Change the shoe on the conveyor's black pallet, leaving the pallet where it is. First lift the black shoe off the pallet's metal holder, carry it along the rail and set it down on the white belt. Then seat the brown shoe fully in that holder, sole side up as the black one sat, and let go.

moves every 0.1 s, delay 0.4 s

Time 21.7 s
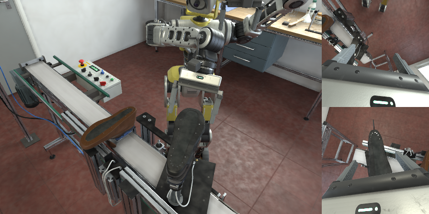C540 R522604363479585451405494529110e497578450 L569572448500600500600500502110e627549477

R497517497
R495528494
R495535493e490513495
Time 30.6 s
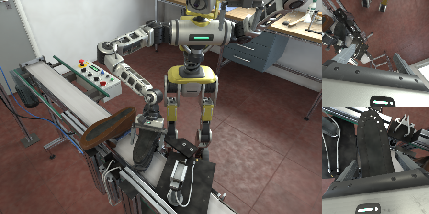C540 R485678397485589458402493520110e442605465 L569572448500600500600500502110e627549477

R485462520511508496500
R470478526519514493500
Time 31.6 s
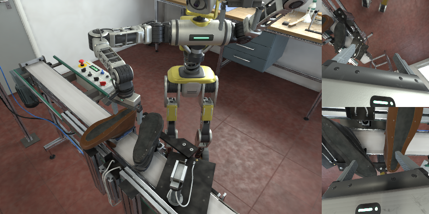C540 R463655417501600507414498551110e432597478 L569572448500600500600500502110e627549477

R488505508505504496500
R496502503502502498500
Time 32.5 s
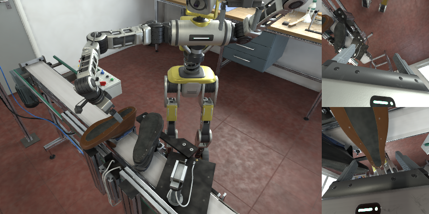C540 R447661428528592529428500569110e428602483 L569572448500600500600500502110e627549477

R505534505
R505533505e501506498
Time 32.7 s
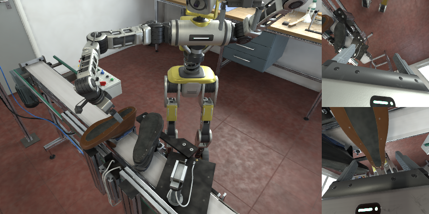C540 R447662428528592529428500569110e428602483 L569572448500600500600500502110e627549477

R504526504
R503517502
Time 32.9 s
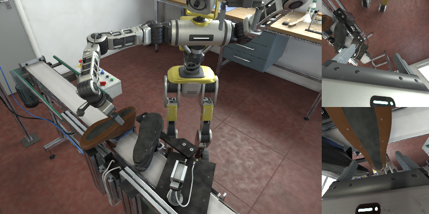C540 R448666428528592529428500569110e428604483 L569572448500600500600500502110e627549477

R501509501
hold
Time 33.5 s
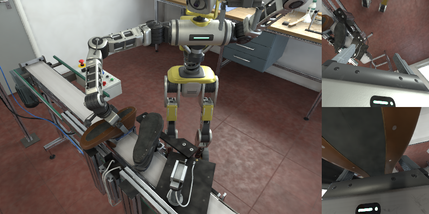C540 R450682431528592529428500569110e428608483 L569572448500600500600500502110e627549477

R500500500500500500460
R500500500500500500490
R500500500500500500490
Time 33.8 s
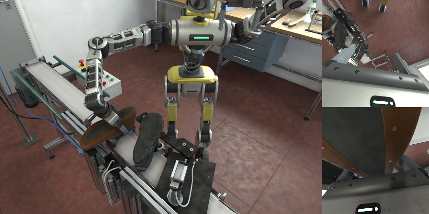C540 R450682431528592529428500569110e428608483 L569572448500600500600500502110e627549477

R500500500500500500490
hold
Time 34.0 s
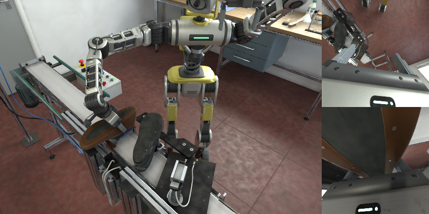C540 R450682431528592529428500569079e428608483 L569572448500600500600500502110e627549477

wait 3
R500496500
R500491500
R500482500
R501472499
R501461498
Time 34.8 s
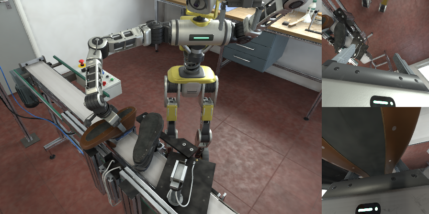C540 R450682431528592529428500569079e428608483 L569572448500600500600500502110e627549477

R500448498499501500500
R500440497499504500500
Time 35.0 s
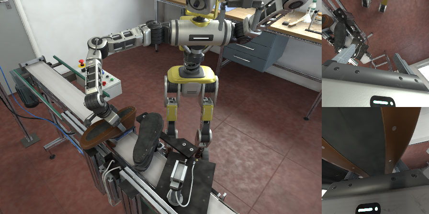C540 R450681431528591530428499569079e428608483 L569572447500600500600500502110e627549477

R502439497499508500500
R505447496500513500500e499485504
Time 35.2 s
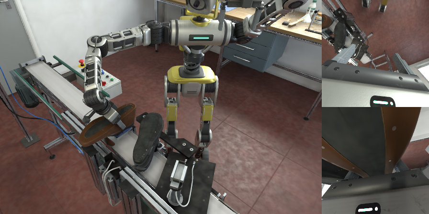C540 R450675431528591529428500569079e428607484 L569572447500600500600500502110e627549477

R507454493500517500500e500487502
R509460491500519500500e500490503
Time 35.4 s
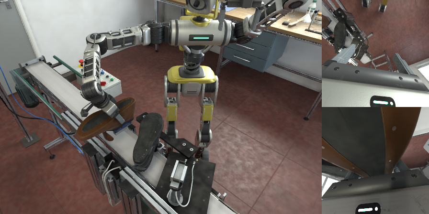C540 R450665430528592529429500570079e427604485 L569572447500600500600500502110e627549477

R511464489499519499500e501490499
R512468488500519499500
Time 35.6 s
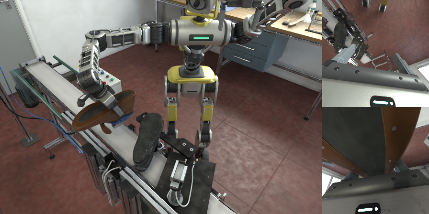C540 R451653430530592526434500575079e426601487 L569572447500600500600500502110e627549477

R513471486500519500500
R515473484500518500500
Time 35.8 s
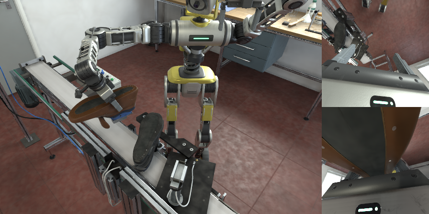C540 R452645428533592522445499584079e426599488 L569572447500600500600500502110e627549477

R516475483500518499500
R517478482500519499500
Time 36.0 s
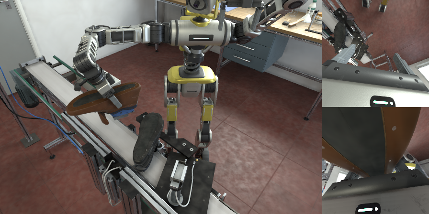C540 R455638426537591517458500591079e426597488 L569572447500600500600500502110e627549477

R517482481499519500500
R519485480499518500500
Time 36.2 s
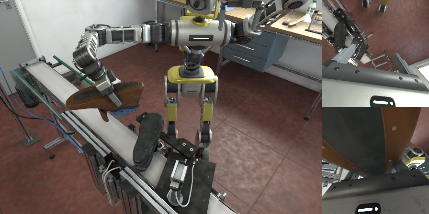C540 R457633423539591512471499596079e427595487 L569572447500600500600500502110e627549477

R520487480500518499500
R521490479500519499500
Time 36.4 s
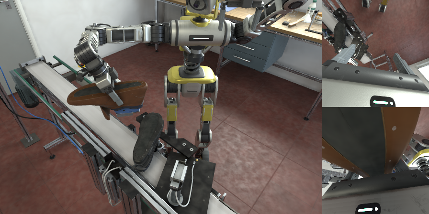C540 R461629419541591507485499599079e427594486 L569572447500600500600500502110e627549477

R520493478500519500500e507493492
R521494478499519500500e508492489
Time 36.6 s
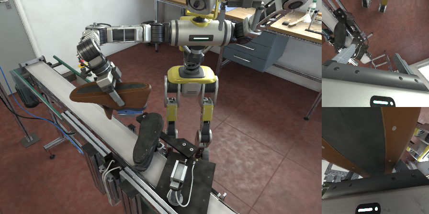C540 R465627415541591500499500600079e428593484 L569572447500600500600500502110e627549477

R522494478499519499500e509493488
R522495477500518499500e511493487
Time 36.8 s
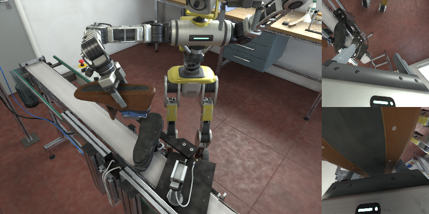C540 R469625410542591495513500599079e430592482 L569572447500600500600500502110e627549477

R522495477500518499500e513493485
R522494476499519499500e514492484
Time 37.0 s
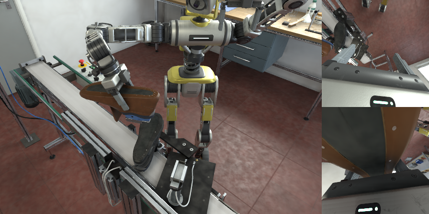C540 R473625405541591489528500596079e431591480 L569572447500600500600500502110e627549477

R523494477499519499500e515492485
R522494478499519500500e517491483
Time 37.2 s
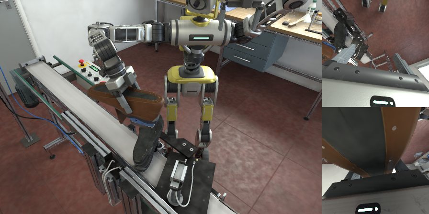C540 R479625400539590482541500591079e433590478 L569572447500600500600500502110e627549477

R522494478499518500500e518491484
R522494478499518499500e520490484
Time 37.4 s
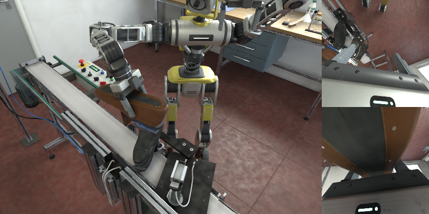C540 R483625395537590477553499585079e436588474 L569572447500600500600500502110e627549477

R521495478499519499500e522490484
R521494479499519500500e524491484
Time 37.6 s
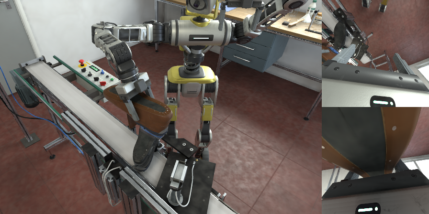C540 R488625390534590472565500576079e439587471 L569572447500600500600500502110e627549477

R520494480499519500500e525491484
R519494481499518499500e526491485
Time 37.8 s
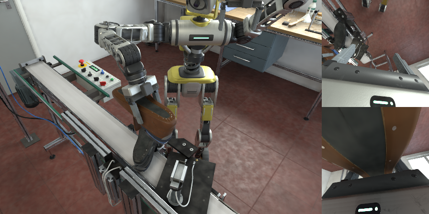C540 R493625384529590467575500566079e443585468 L569572447500600500600500502110e627549477

R518494481499518500500e529492485
R518494483499519500500e530494486
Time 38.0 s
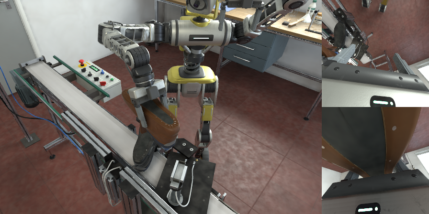C540 R498625379525589462584500554079e448584464 L569572447500600500600500502110e627549477

R517494484499519500500e531495487
R515495485499519500500e532496488
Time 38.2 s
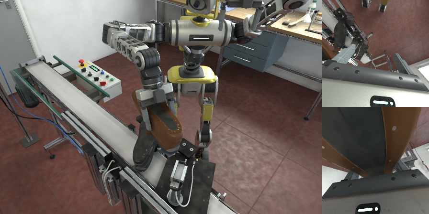C540 R502625375519589459591500542079e453582460 L569572447500600500600500502110e627549477

R514495486499519500500e533497489
R513496489499518500500e532498491
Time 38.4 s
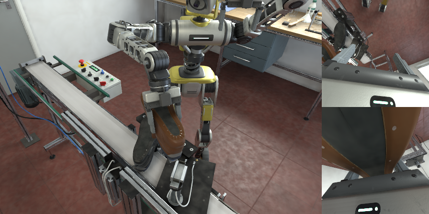C540 R506625370513589456596500529079e459581457 L569572447500600500600500502110e627549477

R511495490499518500500e533500492
R509496491499518500500e534503492
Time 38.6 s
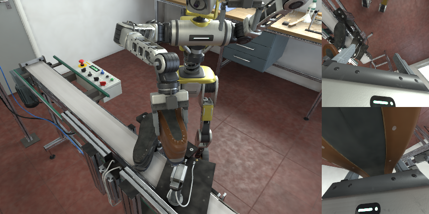C540 R510625367507589454599500515079e466580454 L569572447500600500600500502110e627549477

R508497493499517500500e533505493
R507500495499514500500e528506495
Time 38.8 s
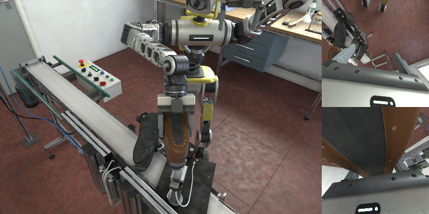C540 R513625363500589454600500500079e474580452 L569572447500600500600500502110e627549477

R505501497499511500500e522506496
R502503499500506500500e513505498
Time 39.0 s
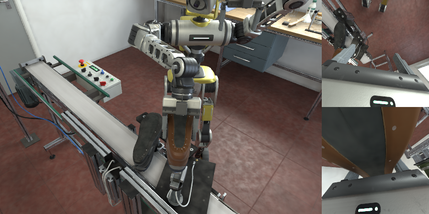C540 R515625361494589454599500486079e481580450 L569572447500600500600500502110e627549477

R501504501
R500501502
